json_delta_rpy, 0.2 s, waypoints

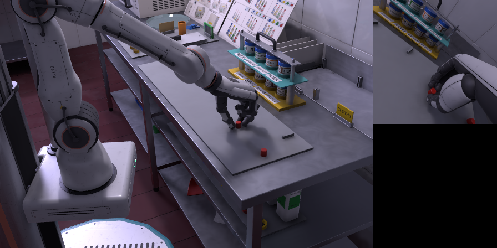R 522 136 31, 10 4 -99, 91 41 10, 17, tips 22 48 176, 33 86 178, 9 87 178, -14 57 93, -30 56 84. Camera 378 -976 722, -1 85 -53, 100 -2 -5

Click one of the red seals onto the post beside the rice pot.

{"arm": {"position": {"x": 0.1, "y": 0.2, "z": -0.5}, "grip": 0.00, "thumb": {"thumb_x": 1.0, "thumb_y": 14.0, "thumb_z": -4.0}, "index": {"index_x": -1.0, "index_y": -7.0, "index_z": -2.0}, "middle": {"middle_x": -1.0, "middle_y": -7.0, "middle_z": -3.0}, "ring": {"ring_x": 0.0, "ring_y": 0.0, "ring_z": -4.0}, "little": {"little_x": 0.8, "little_y": 0.9, "little_z": -3.3}}}
